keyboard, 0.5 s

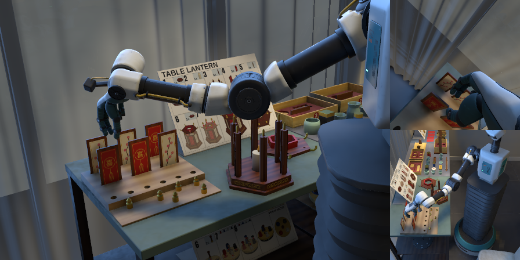R -253 437 1158, 1 100 -1, -63 1 77, 29, tips 15 25 124, 24 68 125, 7 69 125, -10 40 66, -22 39 59. Base. Camera 611, -2 36 93, 100 5 0

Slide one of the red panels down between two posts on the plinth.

> a13 f14 s7 e6
